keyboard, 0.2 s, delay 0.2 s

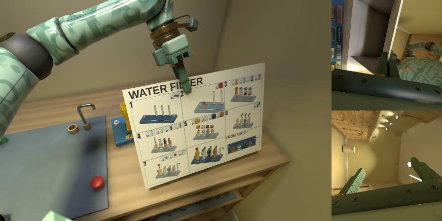R 113 679 -376, -77 -29 -57, 45 -88 -16, 110. L 53 258 345, 39 85 -34, 28 -47 -84, 3. Base. Camera 1423, 0 71 71, 100 0 0

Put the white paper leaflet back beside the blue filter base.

L> d27 f16 w12 e1 x3
